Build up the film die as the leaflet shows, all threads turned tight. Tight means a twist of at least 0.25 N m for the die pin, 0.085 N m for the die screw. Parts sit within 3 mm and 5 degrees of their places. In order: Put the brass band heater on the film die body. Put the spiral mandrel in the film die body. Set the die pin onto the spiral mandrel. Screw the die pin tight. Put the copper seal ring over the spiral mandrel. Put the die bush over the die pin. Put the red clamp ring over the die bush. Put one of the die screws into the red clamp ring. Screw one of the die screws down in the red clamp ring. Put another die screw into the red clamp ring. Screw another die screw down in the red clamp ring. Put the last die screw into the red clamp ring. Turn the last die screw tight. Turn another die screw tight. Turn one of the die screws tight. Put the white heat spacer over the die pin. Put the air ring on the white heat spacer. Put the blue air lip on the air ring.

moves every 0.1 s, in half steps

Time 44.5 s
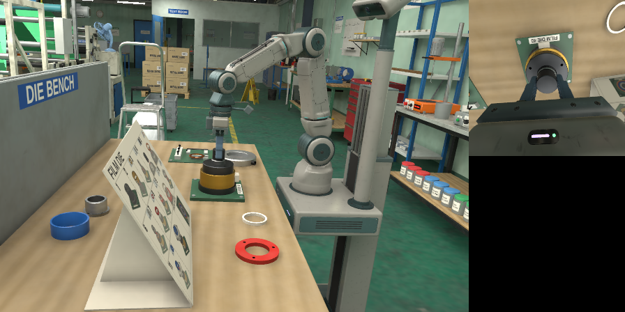C516 R492586549499600500506500400039e562494591

R500500500500498500490
R500500500500500500490
R500500500500500500490
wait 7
R500502500
hold
hold
R500502500500548500500
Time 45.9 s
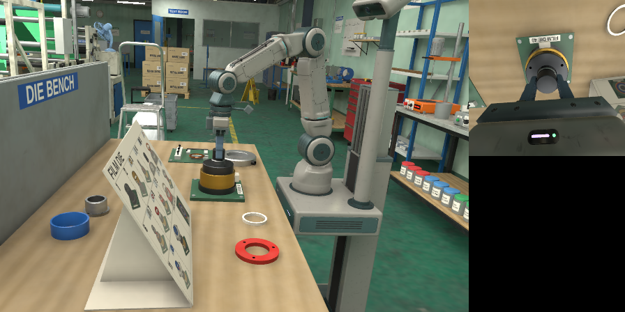C516 R492586549499600500505500400039e562494591

R500502500500596500500
R500502500500618500500
R500502500500620500500
R500502500500620500500
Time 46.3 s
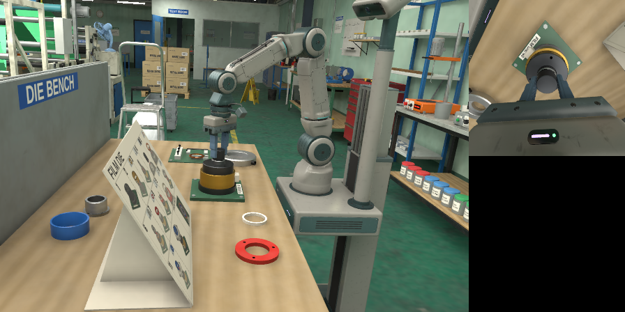C516 R492586549500600500430500429039e562494591

R500502500500620500500
R500502500500620500500
R500502500500620500500
R499502502500620500500
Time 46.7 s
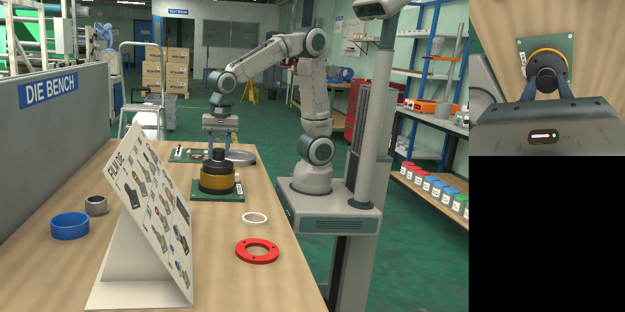C516 R492586549500600500400500506039e562494590

R499502502500620500500
R499502502500620500500
R499502502500620500500
R499502502500620500500
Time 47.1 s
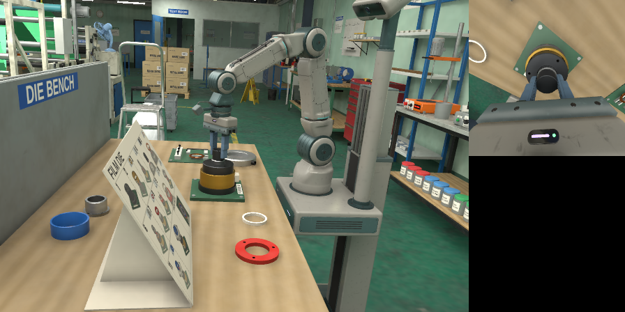C516 R492586549500600500439500579039e562494590

R499502502500620500500
R499502502500620500500
R499502502500620500500
R499502502500618500500
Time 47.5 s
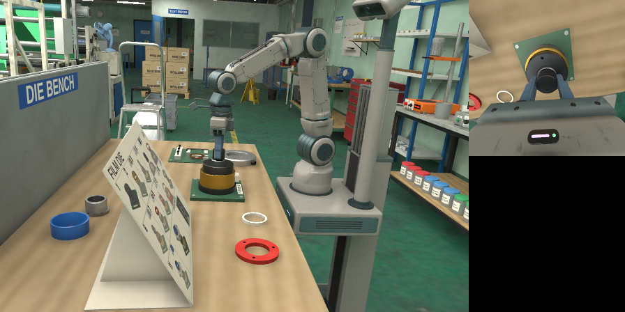C516 R492586549500600500519500598039e562494589

R499502502500618500500
R499502502500620500500
R499502502500620500500
R499502502500620500500
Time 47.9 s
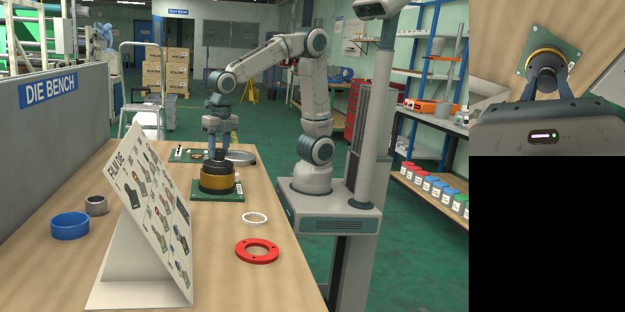C516 R492586549500600500586500550039e563494589

R499502502500620500500
R499502502500620500500
R500502500500616500500
R500502500500600500500
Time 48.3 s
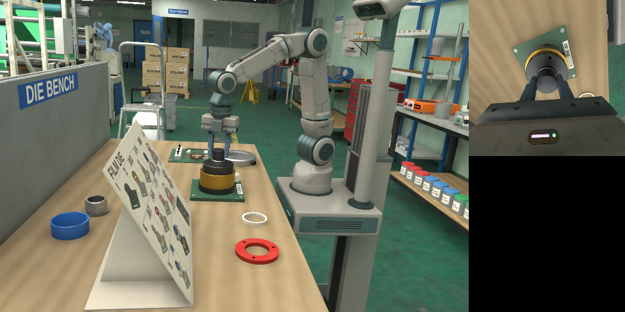C516 R492586549500600500595500470039e563494588

R500502500500578500510
R499502502500544500509
R499500502500516500500
hold
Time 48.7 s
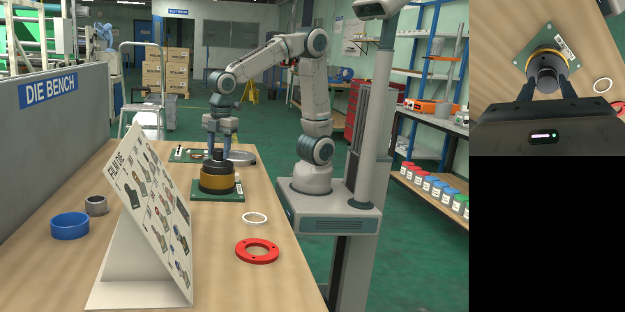C516 R491586549500600500584500445048e563494588

R500500500500492500500
R500500500500452500500
R500500500500410500500
R500500500500386500500
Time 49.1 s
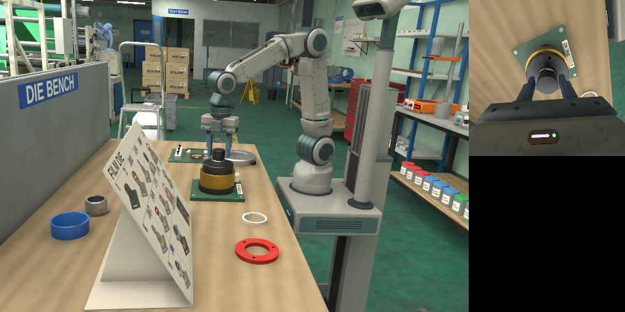C516 R491586549500600500599500484048e563494588

R500500500500380500500
R500500500500380500500
R500500500500382500500
R500500500500382500500
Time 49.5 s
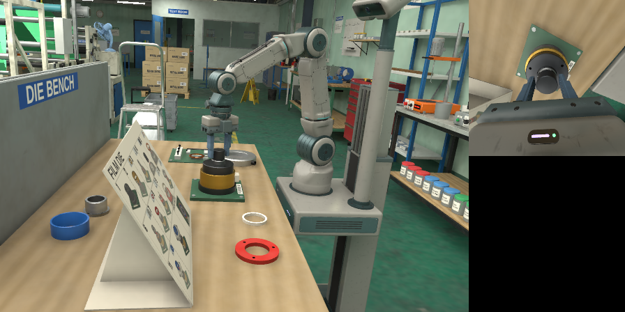C516 R491586549500600500577500564048e563494589

R500500500500380500500
R500500500500380500500
R500500500500382500500
R500500500501382498500
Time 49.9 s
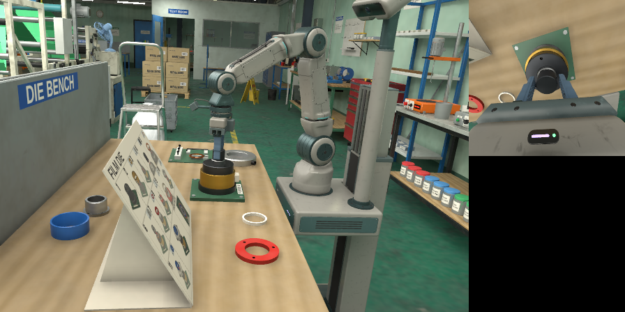C516 R491586549500600500503500600048e562494589

R500500500500380500500
R500500500500380500500
R500500500500380500500e504500495
R500500500502382501500
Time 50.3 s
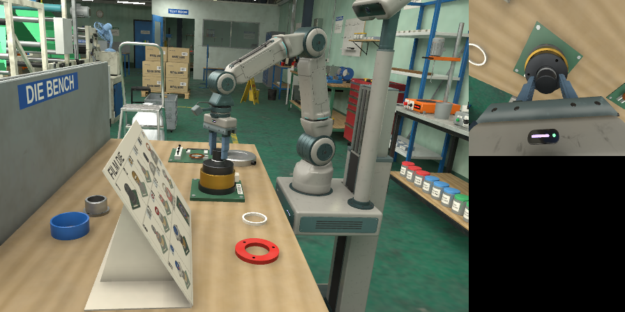C516 R491586549500600500426500567048e562494589

R501500498500382500500
R502498501500382500500
R499500502500380500500
R500500500500380500500
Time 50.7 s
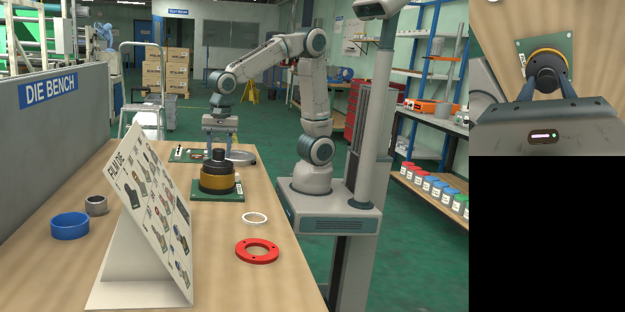C516 R491586549499600500401500489048e562494589

R500500500500380500500
R500500500500382500500
R500500500500382500500
R502500501500380500500
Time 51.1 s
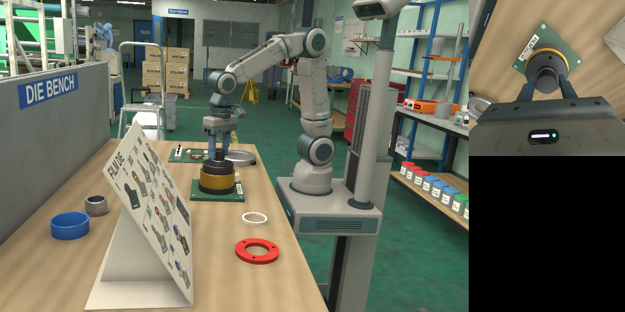C516 R492586549500600500443500418048e562494590

R502500501500384500500
R500500500500400500500
R500500500500424500460
R500500500500456500460
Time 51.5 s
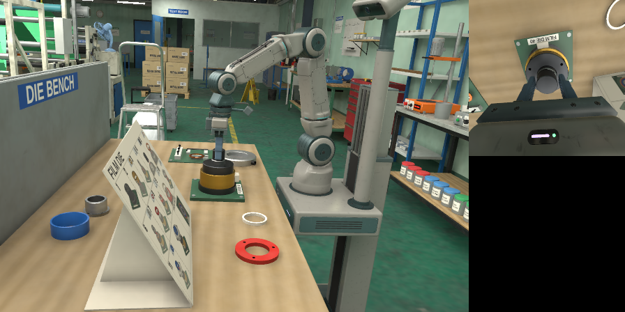C516 R492586549499600500504500400039e562494590

R500498500500484500460
R500498500500498500490
R500498500500500500490
R500498500500500500490
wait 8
R500496500500548500500
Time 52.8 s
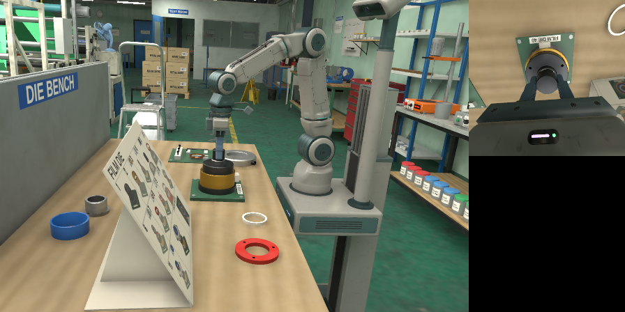C516 R492586549500600500505500400040e562494590

R500498500500594500500
R500498500499618502500
R500498500500618500500
R500498500500620500500
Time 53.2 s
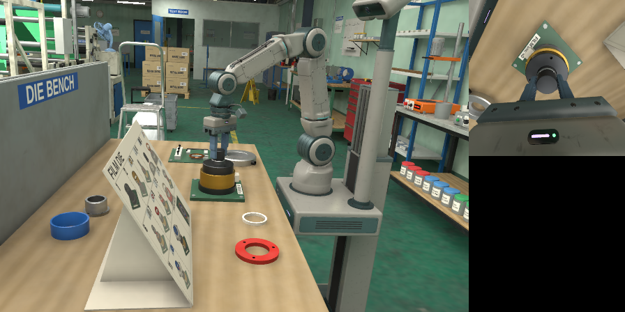C516 R492587549499600500430500429040e562494590

R500498500500620500500
R500498500500620500500
R500498500500618500500
R500498500500618500500
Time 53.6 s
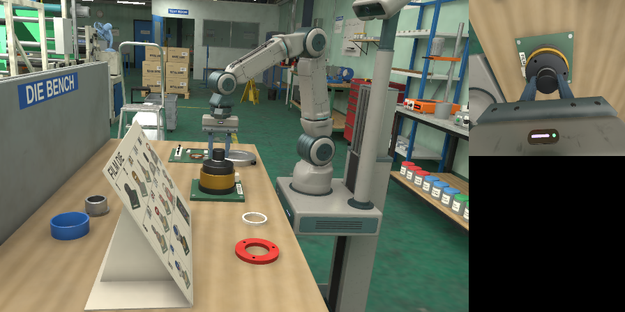C516 R492587549500600500400500506040e562494589

R500498500500620500500
R499498502500620500500
R499498502500620500500
R499498502500618500500
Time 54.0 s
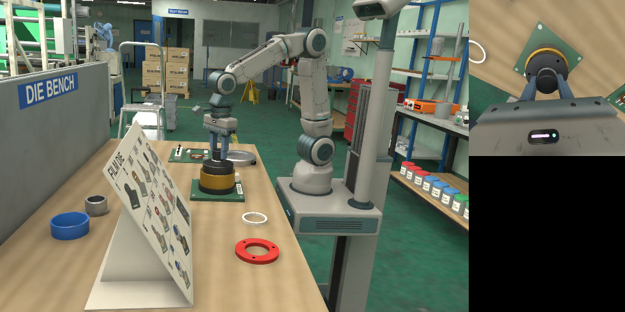C516 R492587549500600500439500579040e562494589

R499498502500618500500
R499498502500620500500
R499498502500620500500
R499498502500620500500
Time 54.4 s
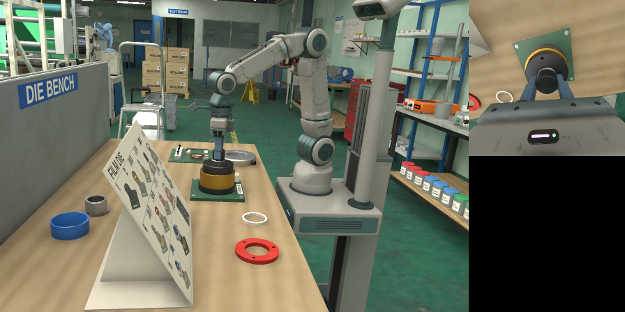C516 R492587549500600500519500598040e563494588

R499498502500620500500
R499498502500620500500
R499498502500618500500
R499498502500618500500
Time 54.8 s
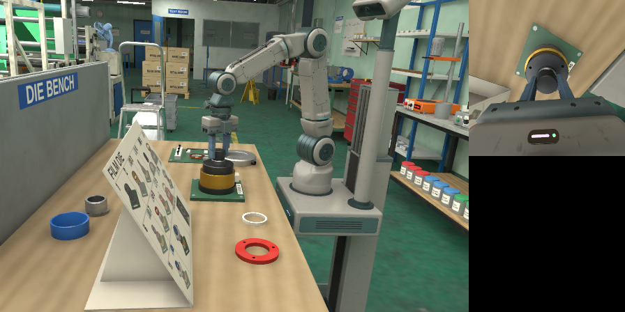C516 R492587549500600500586500551040e563494588

R499498502500620500500
R499498502500620500500
R500498503500616500500
R502498501500600500500
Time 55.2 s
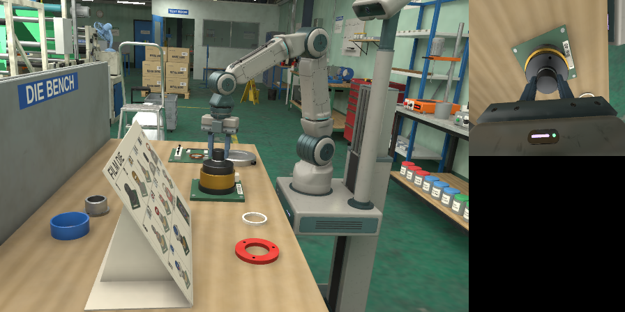C516 R492587549500600500595500470040e563494588

R502498501500578500510
R502498501500544500508
R500498500500516500500
hold
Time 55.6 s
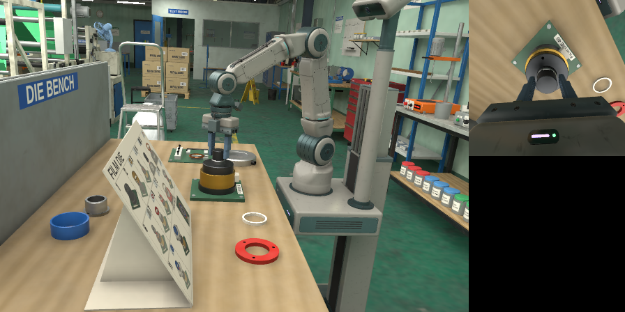C516 R492586549499600500584500445048e564494588

R499500502500492500500
R500500503500452500500
R500500500500410500500
R500500500500386500500
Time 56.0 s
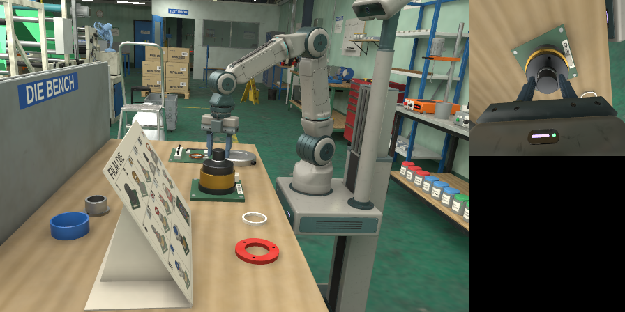C516 R492586549499600500599500485048e563494588

R500500500500380500500
R500500500500380500500
R500500500500380500500
R500500500500380500500
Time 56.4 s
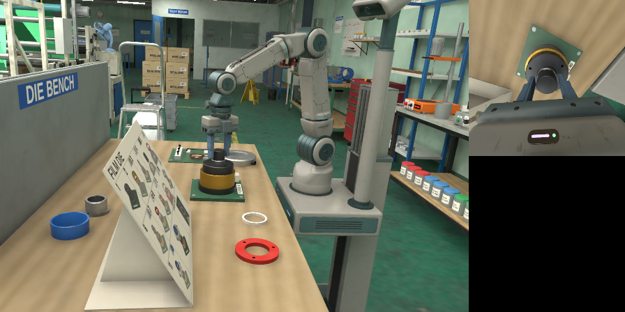C516 R491587549500600500576500565048e563494588

R500500500500380500500
R500500500500380500500
R498500499500380500500
R500498500502380501500
